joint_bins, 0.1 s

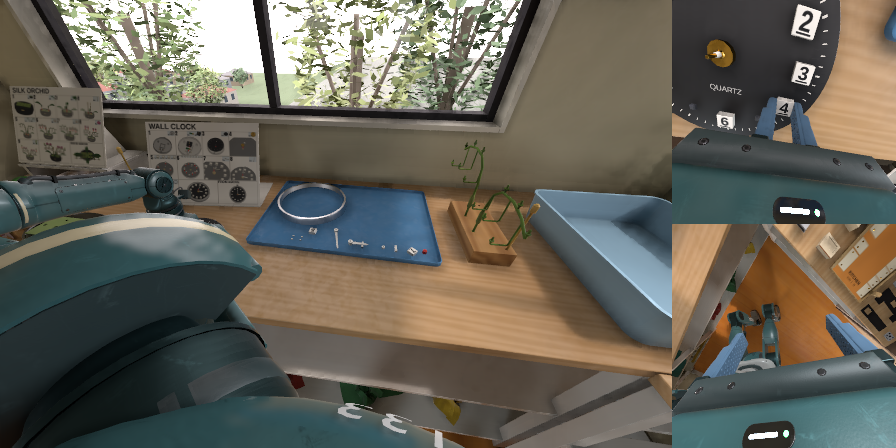R joints 152 58 -115 100 -53 114 -137, 349 -312 404, 0 0 -100, 0 -100 0, 110. L joints 81 126 -100 97 94 -72 3, 124 651 48, 0 -1 -100, 56 -83 1, 21. Torso joints 331. Base. Head 45 38. Camera 90 61 491, 56 56 -62, 71 -71 0

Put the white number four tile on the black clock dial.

128 128 128 128 128 128 128 255 128 128 126 128 128 130 128 22 128 128 128 128 128 128
